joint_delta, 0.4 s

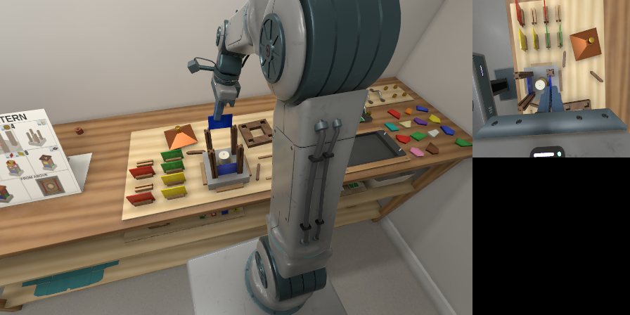R joints 3 11 1 106 16 63 -96, 502 39 249, 2 25 -97, 100 -6 0, 3. Torso joints 526. Camera -4 129 681, 59 -18 -78, -29 -96 0

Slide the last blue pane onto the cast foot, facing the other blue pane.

R483504501503467487531497
